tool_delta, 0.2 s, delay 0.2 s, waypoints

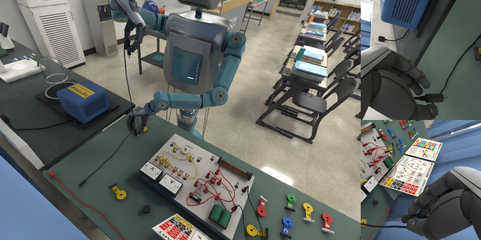R -159 249 627, -28 89 -35, 79 1 -61, 5, tips 15 36 124, 24 55 126, 6 57 125. L -173 663 610, -18 89 -42, 92 0 -38, 25, tips 15 -27 124, 23 -68 125, 6 -67 125. Base. Camera 793, 6 68 73, 100 -8 0

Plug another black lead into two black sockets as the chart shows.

R499499500500500500495t500510497i500496498m500495498 L503500505500500500485t500492500i500508500m500509501 B500501500
